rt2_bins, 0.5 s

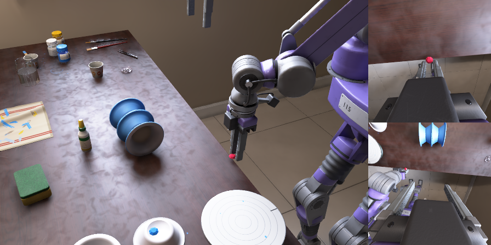R 480 -255 339, 0 0 -100, 0 -100 0, 80. L 442 -76 21, 0 0 -100, 0 -100 0, 18. Camera 848 476 630, -33 -73 -60, -91 41 1

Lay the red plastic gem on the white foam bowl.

0 128 128 128 128 128 128 0 183 160 165 128 128 128 204
